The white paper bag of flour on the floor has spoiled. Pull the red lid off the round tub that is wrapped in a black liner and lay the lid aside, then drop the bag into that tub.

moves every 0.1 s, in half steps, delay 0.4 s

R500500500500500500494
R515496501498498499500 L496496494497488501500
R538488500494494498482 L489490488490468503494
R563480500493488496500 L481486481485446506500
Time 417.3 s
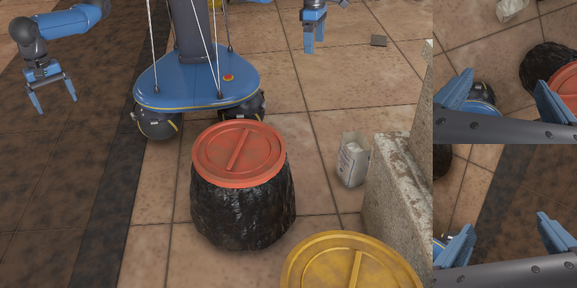C542 R365661479504599491418498443094e387618559 L567661538504599489452492413094e512628598

R586476502492482493482 L474480472480428510490
R599472502490480492500 L471478467476420515500
R602472505488482492489 L469476466475416519496
R603470508489482490500 L469476468475416523500
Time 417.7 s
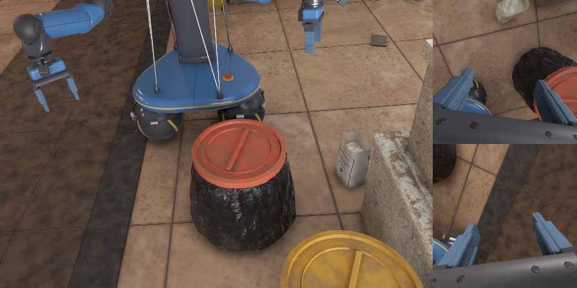C542 R370660479505599488420497440076e389619561 L566659536505599485467487406094e512628599

R604470510491480489488 L467476468474418527496
R604470512491480489500 L467476468474418531500
R603470514492480487488 L466476469475420536496
R604470517492480487500 L466476469474422540500
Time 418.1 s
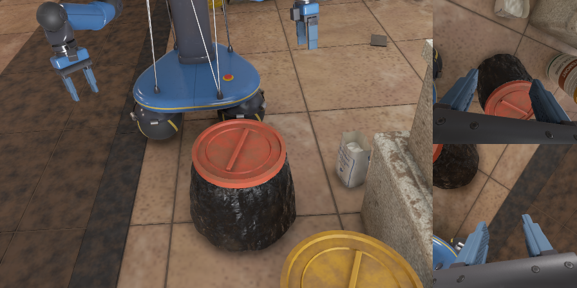C542 R392654480513597481429496430053e395621565 L559654529507595471529470409080e509629602

R603470520494480487488 L465478471474424544497
R602470522494480485500 L465476471476426547500
R602470524494480485492 L465476471476430551496
R599470525496480486500 L464476471477432555500
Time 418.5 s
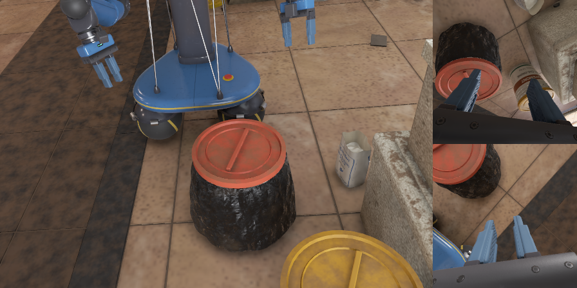C542 R415647483524594478440497420029e400623569 L552649522506590457582471450072e506628606

R597470527496480486494 L465474473480432559496
R580474525498482489500 L464476475481434561500
R559480520499488491500 L462476474482438564496
R534488512500494494500 L462474474484442566500
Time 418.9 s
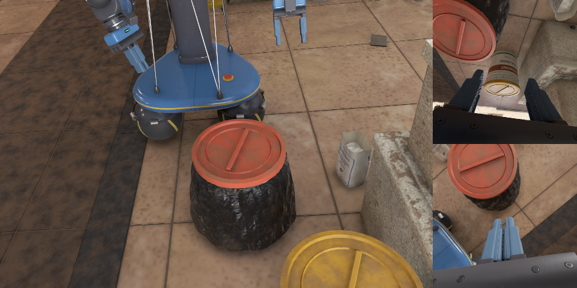C542 R438640488537590478453498412006e405624571 L544644515502582443600502505065e504628610

R513496505499496496500 L462474474485444569497
L464476475488446572500
L462476476489448575496
L462476476491450575500
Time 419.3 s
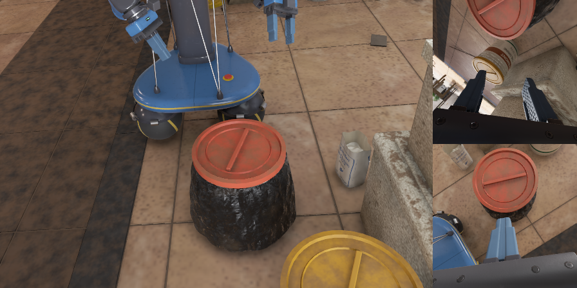C542 R453636493545587481463500407000e409623571 L536638509496573432574548547057e503628613

L461476478494454578496
L463476479496458581500
L463476479498460582496
L460476480501462583500
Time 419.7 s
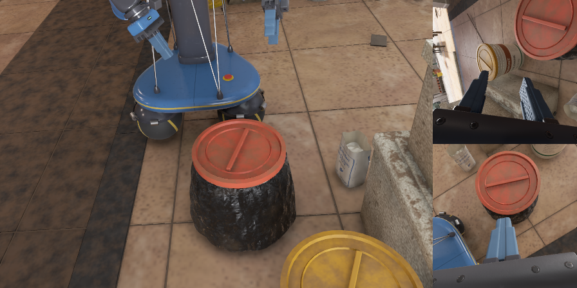C542 R454635493547586482464500407000e409623571 L528633504488562423515578561050e502627615

R500498500 L460474482503466584497
L462476483503470584500
L462476483505474584500
L467480485507478572500
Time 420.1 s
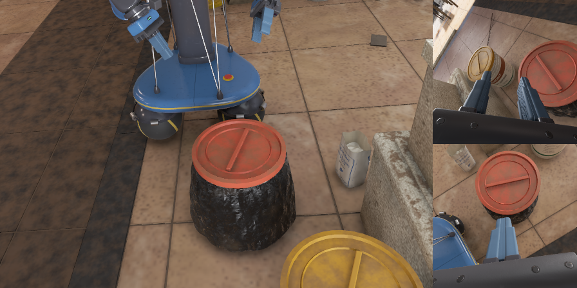C542 R454635493547586482464500407000e409623571 L519628499479551416449567553042e502627617

L477484488507486553500
L487490494504492531500
L496496499
L499500502499500502500
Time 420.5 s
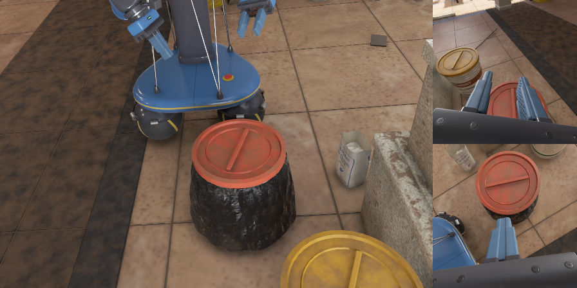C542 R454635493547586482464500407000e409623571 L511623495470538413410519539039e503627618

hold
L500500500
R500502500 L500502500
R500508500e500508500 L500508500e500508500
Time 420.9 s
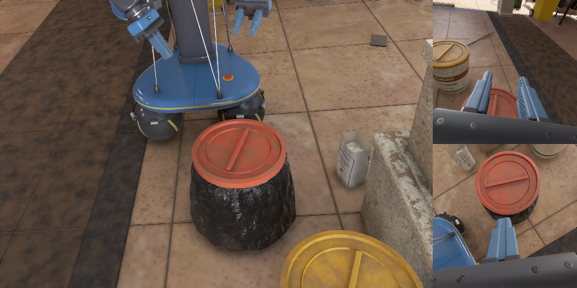C542 R454635493547586482464500407000e409623571 L508621494468534412406500534039e504627618

R500518500e501518498 L500516500e500518500
R500526500e501528498 L500524500e501528498
R500532500e501534498 L500532500e500534500
R500538500e500538500 L500540500e500538500
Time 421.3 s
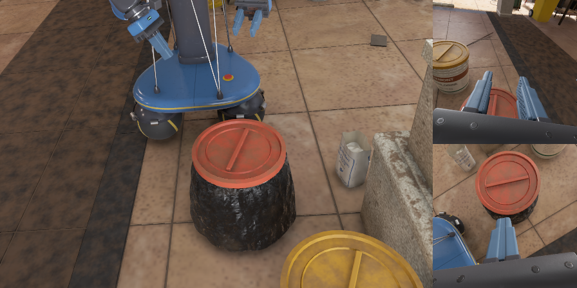C542 R454636493547586482464500407000e409623571 L508622494468534412406500535039e504627618

R500546500e499542502 L500546500e499540502
R500550500e499542504 L500550500e499540504
R500546500e499542504 L500548500e499540502
R500540500e500540500 L500542500e500540500
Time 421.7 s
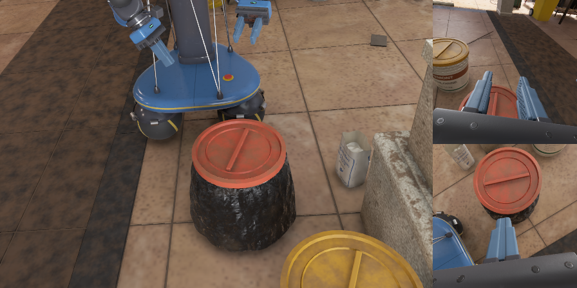C542 R454642493547586482464500407000e409629571 L508628494468534412406500535039e504633618

R500540500e500540500 L500538500e500540500
R500536500e501540498 L500536500e500540500
R500538500e500540500 L500538500e500540500
R500538500e500540500 L500536500e500540500
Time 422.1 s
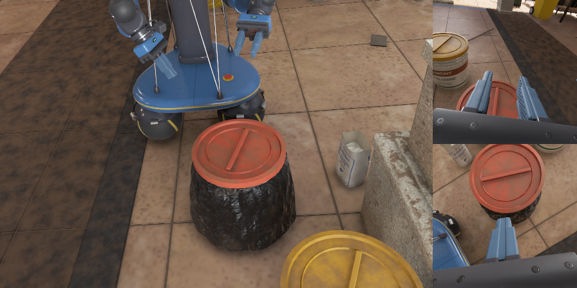C542 R454653493547586482464500407000e409638572 L508639494467534412406500535039e504641618

R499540502e500540500 L500540500e500540500
R499538502e500540500 L500540500e500540500
R500540500e500540500 L500540500e500540500
R500540500e500540500 L500538500e500540500
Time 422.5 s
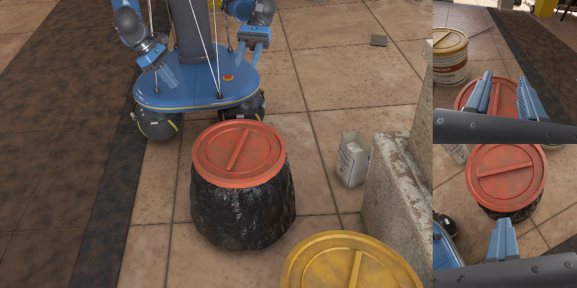C542 R454661493547586482464500407000e409647572 L508647494468534412406500535039e504650618

R500538500e501540498 L500538500e500540500
R500540500e500540500 L500540500e500540500
R500540500e500540500 L500540500e500540500
R500538500e501540498 L500538500e500540500
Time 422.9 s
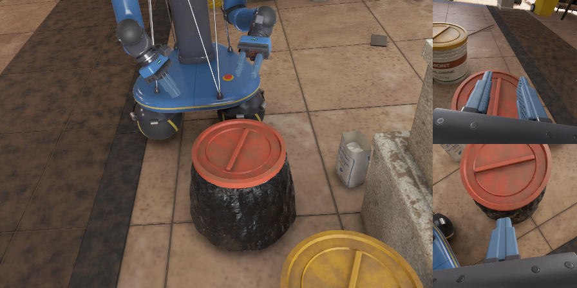C542 R454670493547586482464500407000e409656572 L508656494468534412406500535039e504659618

R500538500e501540498 L500538500e500540500
R500540500e500540500 L500540500e500540500
R500538500e500540500 L500538500e500540500
R500540500e500540500 L500540500e499540502
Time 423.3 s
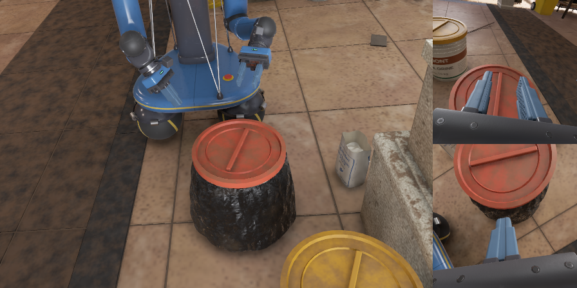C542 R454679493547586482464500407000e409665572 L508665494467534412406500535039e504668618

R500540500e500540500 L500540500e499540502
R500538500e500540500 L499538502e500540500
R500538500e500540500 L500538500e500540500
R500538500e500540500 L500540500e500540500
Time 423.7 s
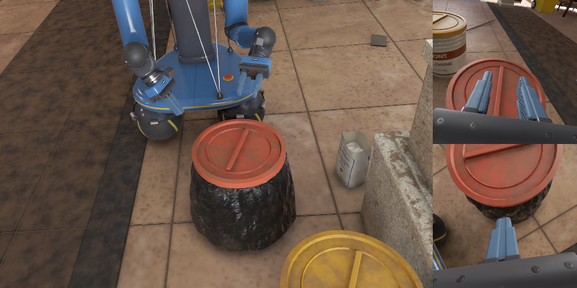C542 R454688493547586482464500407000e409674572 L508674494468534412406500535039e504677618

R500540500e500540500 L500540500e500540500
R500540500e500540500 L500538500e500540500
R500536500e501540498 L500534500e501540498
R500528500e502538494 L500528500e501542496
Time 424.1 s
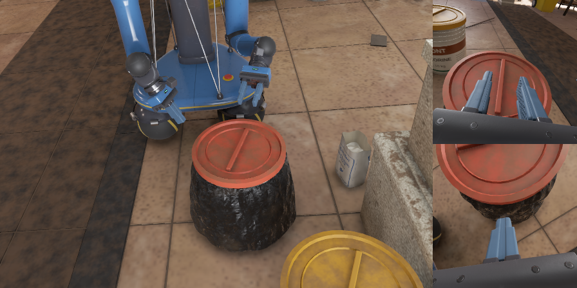C542 R454697493547586482464500407000e409683572 L508683494468534412406500535039e504686618

R500518500e502528494 L500520500e501532496
R500510500e501514498 L500510500e500516500
hold
hold
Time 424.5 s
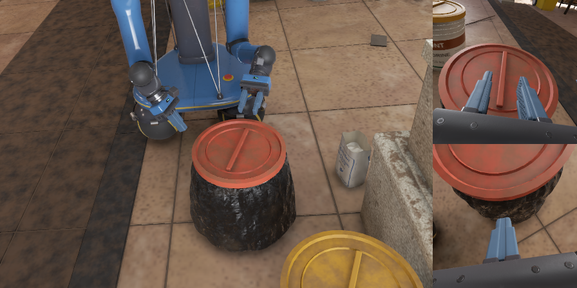C542 R454705493547586482464500407000e409691572 L508691494468534412406500535039e504695618

hold
hold
hold
R504512493 L494516492500500500496
R509526486 L489532482500498500494
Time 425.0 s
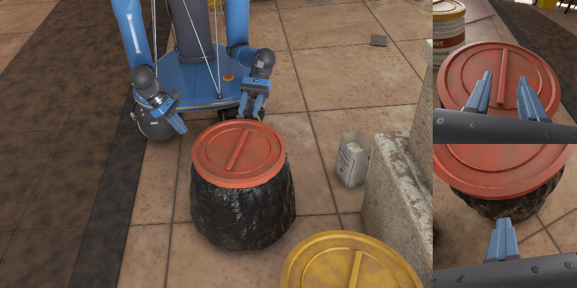C542 R454707493547586482464500407000e409695571 L508693494468534412406500535039e504699617

R513536479 L488546475
R519538475 L488550475
R524526481 L491544484
R521514488 L498532495
R513504494 L500516500
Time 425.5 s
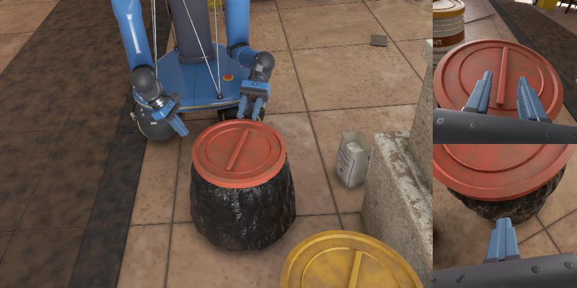C542 R455710492547586482464500407000e409695571 L507696492468534412406500534039e504699617

R505500498
hold
L500504500502500501467
hold
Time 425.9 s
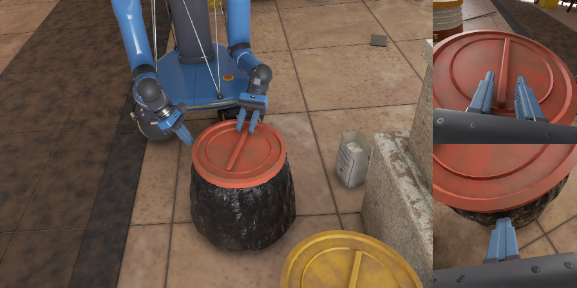C542 R460716487547587482464500407000e411694569 L505706488468534412406500534033e505699617

hold
hold
hold
hold
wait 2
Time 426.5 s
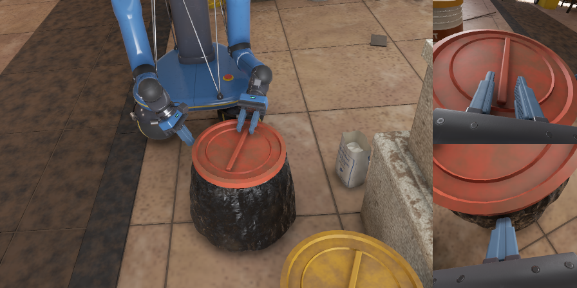C542 R460716487547586482464500407000e411694569 L505706488468534411406500534027e505699617

R510502497
R517504493
R517508493
R515512494
R508516496
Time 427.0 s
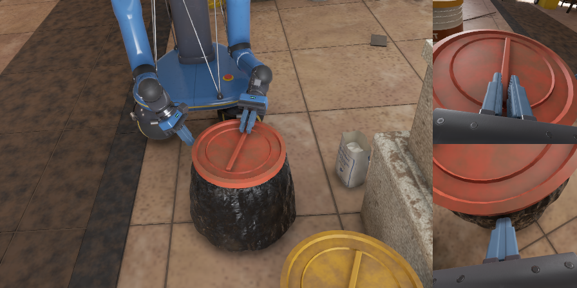C542 R460716487547586482464500407000e411694569 L505706488468534411406500534013e505699617

R505522498
R502524501 L495504502
R502524501
R501526503
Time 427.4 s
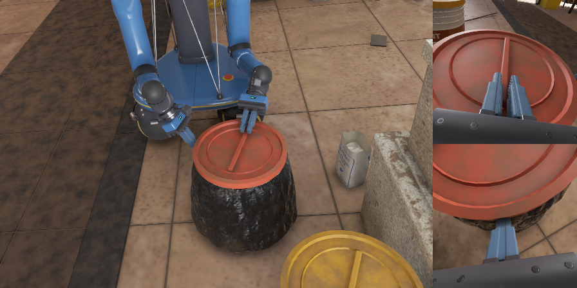C542 R463718486546587482464500407000e412694568 L506706488470534411405500532013e505699617

hold
hold
R504536501
R504544501 L495502502
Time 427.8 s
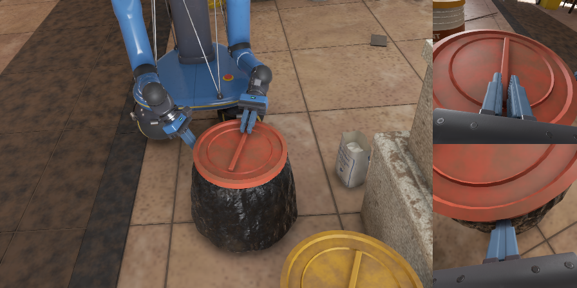C542 R463719485548586480464499407000e412694569 L506706488470534411405500532013e505699617

R504546501 L495494502
L493486502
L493476502
R501542504 L496476501
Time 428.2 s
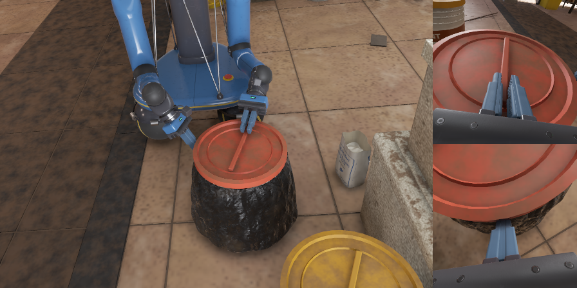C542 R464719485549585480464499407000e411694569 L506706488470534411405500532013e505699617

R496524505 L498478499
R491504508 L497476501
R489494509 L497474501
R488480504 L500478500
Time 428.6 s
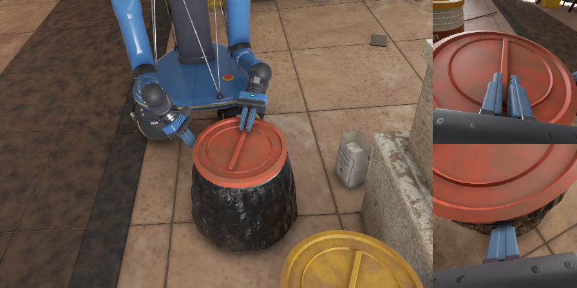C542 R464719485550584479464498407000e411694570 L505703488469534411405500533013e505699616

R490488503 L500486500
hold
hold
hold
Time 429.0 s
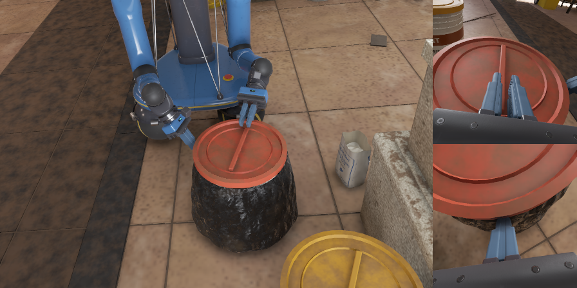C542 R462719486548586481464500407000e411694569 L505698488468534412406500534011e506700615

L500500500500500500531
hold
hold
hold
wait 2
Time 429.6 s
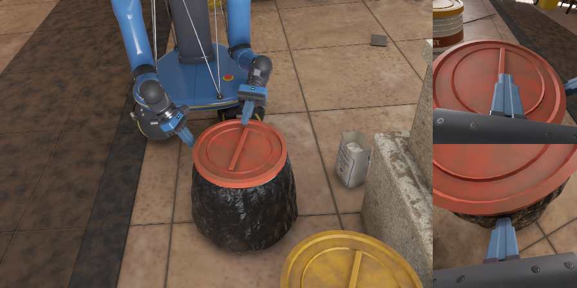C542 R461717487547586482464500407000e411694569 L505696488468534412406500534000e506699614

L500502500
L498512493503498499500
L496524488503494499500
L496534486503494499500
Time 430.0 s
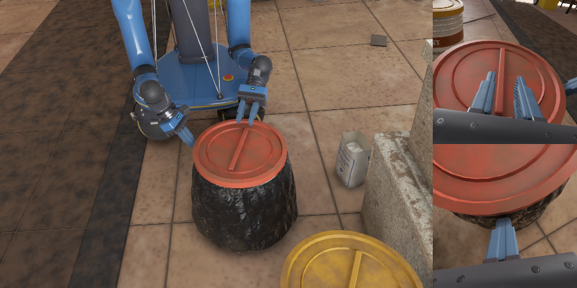C542 R461717487547586482464500407000e411694569 L505696488468534412406500534031e506699614

L497538490503496497500
L500530494503496499500
L501522498
L500512500
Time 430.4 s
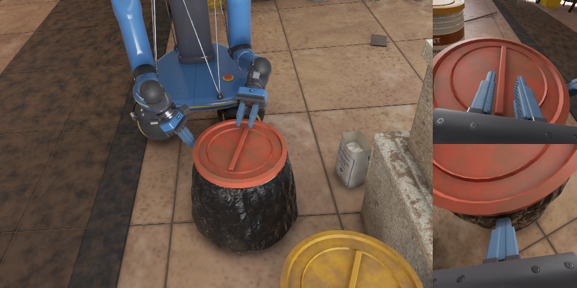C542 R461717487547586482464500407000e411694569 L505699487470536411405500532031e506700614

hold
hold
L499508502503500499469
hold
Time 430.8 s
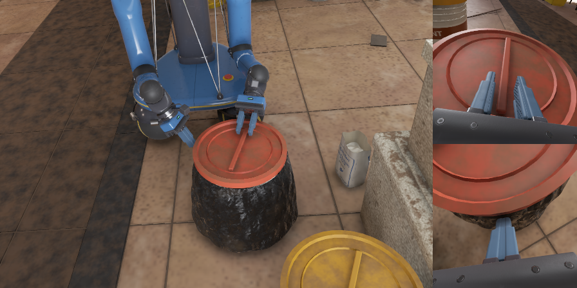C542 R461717487547586482464500407000e411694569 L505706485473537411404500529031e507699614

hold
hold
hold
hold
hold
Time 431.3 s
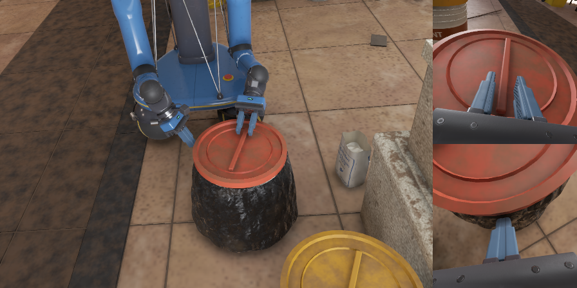C542 R461717487547586482464500407000e411694569 L505706485473537411404500529024e507699615

hold
L500488500
L500470500
L500454500
L500456500
L500474500
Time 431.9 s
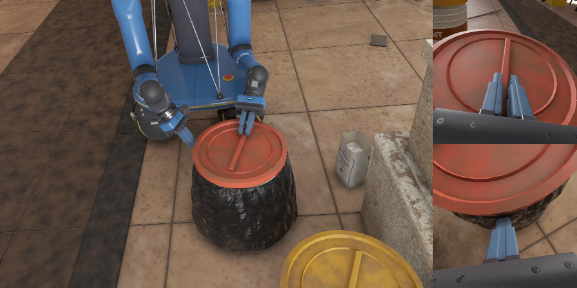C542 R461717487547586482464500407000e411694569 L505706485473537411404500529013e507699615

hold
hold
hold
R478492509 L507480486
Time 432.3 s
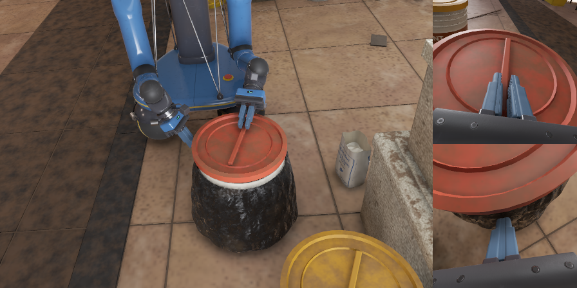C542 R461717487547586482464500407000e411694569 L505698485473538412404500529013e507700612

R452482517500502500510 L518462466497498501500
R433474511499510497508 L530456443497494501500
R422470501499518497515 L541462423500492500500
R420468486499526497500 L547474411500492500500
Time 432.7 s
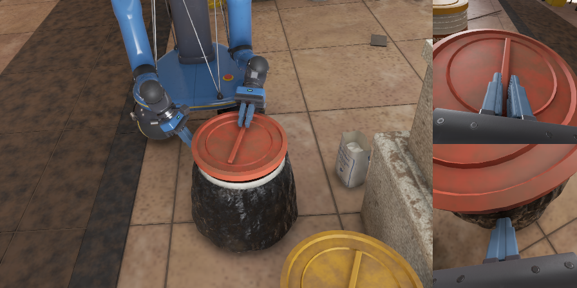C542 R461717487547586482464500407000e411694569 L505697485473538412404500529013e507700612

R426468475498534495514 L549488407500492500500
R428466469498536495500 L552494404498492499500
R426466468498536495523 L552496404498492499500
R426466468495538496500 L551496405500492500500
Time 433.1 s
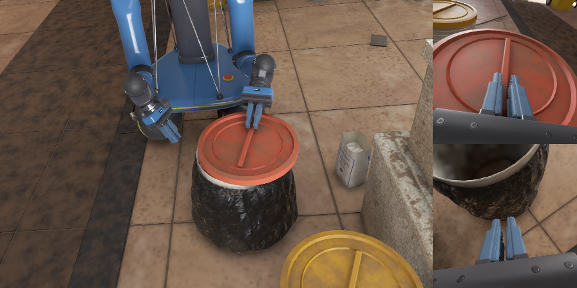C542 R445711488546586476455500411010e406696573 L512688471476538410403500525013e510700597

R426468470495538496509 L551496405500492500500
R427468471495536496500 L551496405498492499500
R431470472494534498504 L551496405498490499500
R445476477496528499500 L551496405500490500500
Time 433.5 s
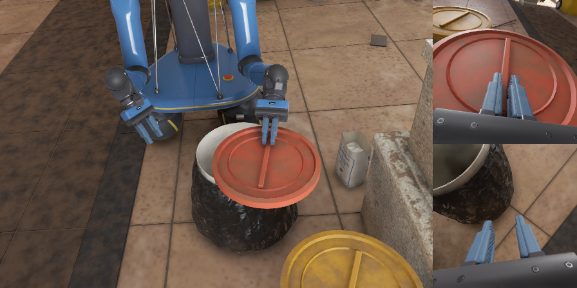C542 R429704482541583462432500427034e403696572 L523687449481537409402500520013e515697577

R461482485498520499500 L551494405500488500500
R480490491498510499500 L551496405498488499500
L549496405498488499500
L546496414500490500500
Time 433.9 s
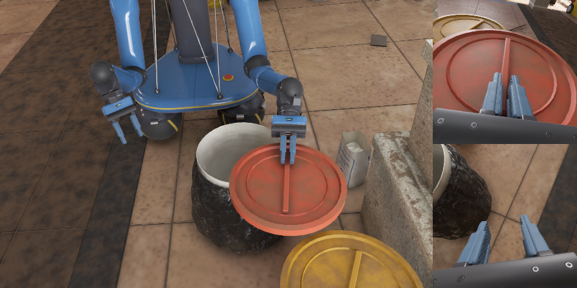C542 R414697476531580449415500447047e400695571 L534687428487537408401500514013e521688558

L541496423501492498500
L535498436499492497500
L528498448498492499500
L520498467
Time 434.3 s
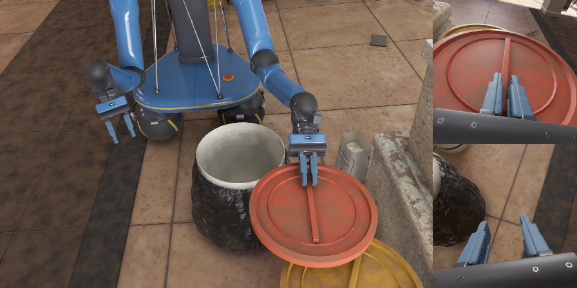C542 R410695474528580447412500453047e398695570 L545686407495537407400499505013e526674540

hold
hold
hold
L498498499500500500500
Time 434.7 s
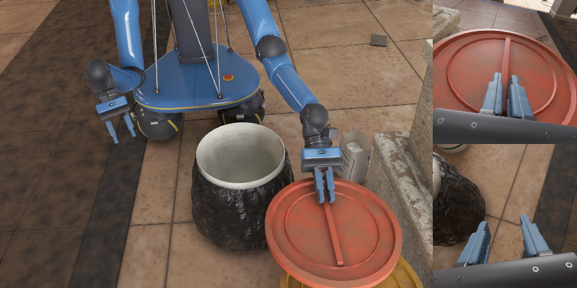C542 R410695474528580447412500453047e399695570 L552685395499537407400500501013e531654526

hold
L500498500
hold
R500504500 L500502500e500506500
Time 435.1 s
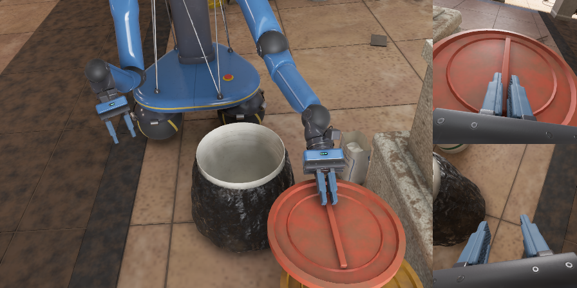C542 R410695474528580447412500453047e399695570 L553685393500537407400500500013e532649523

R500516500e500518500 L500516500e500520500
R499534502e500534500 L500534500e500534500
R500544500e499542502 L500544500e500542500
R500544500e500542500 L500542500e500540500
R500536500e501540498 L500536500e500542500
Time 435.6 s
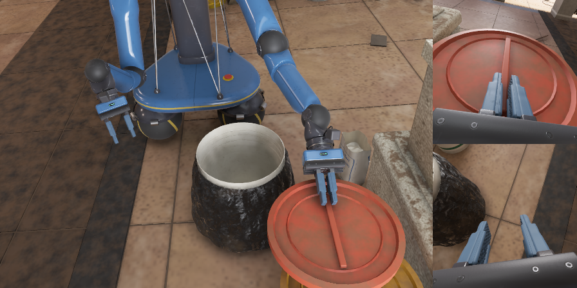C542 R410696474528580447412500453047e399695570 L553686393500537407400500500013e532649523

R500524500e499530496 L500524500e499536502
R500508500
hold
hold
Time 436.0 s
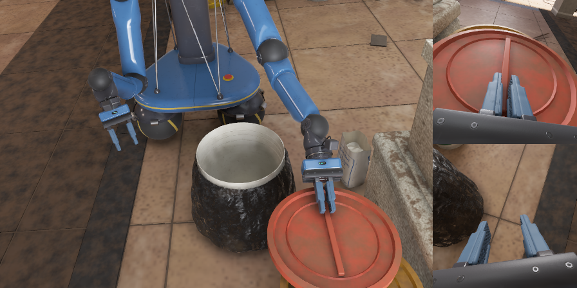C542 R410705474528580447412500453047e399704570 L553695393500537407400500500013e532657523

hold
hold
L500504500
L500510500502500501517
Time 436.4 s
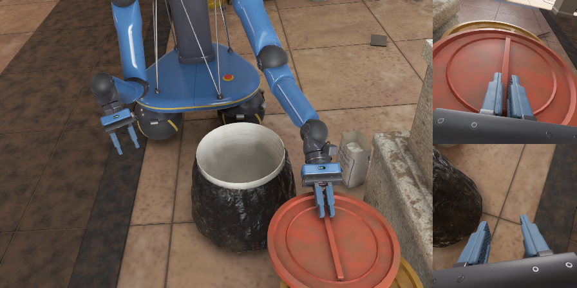C542 R410708474528580447412500453047e399708570 L553698393500537407400500500013e532661523

hold
hold
hold
hold
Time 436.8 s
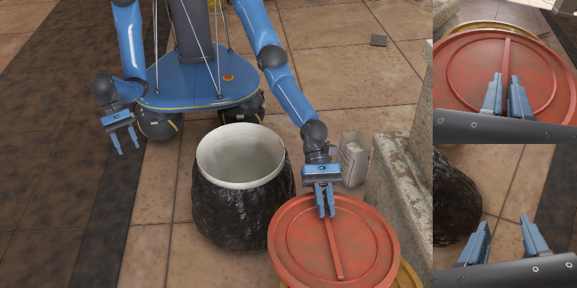C542 R410708474528580447412500453047e399708570 L553698393500537407400500500013e532661523

hold
hold
hold
hold
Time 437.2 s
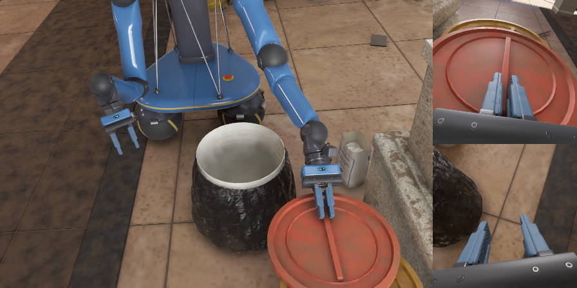C542 R410708474528580447412500453047e399708570 L553699393500538407400501500013e532660522

L500500500
hold
hold
hold
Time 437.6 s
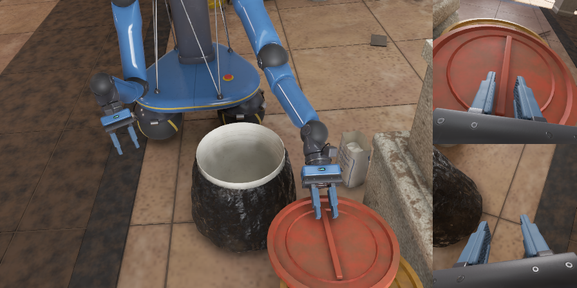C542 R410708474528580447412500453047e399708570 L553699393500538407400500500030e532660522

R500496500 L500496500
R500484500e500486500 L499484502e499492504
R500470500e500468500 L499470502e499474502
R500456500e501458498 L500454500e499466504
R499450502e500458494 L500450500e499472504
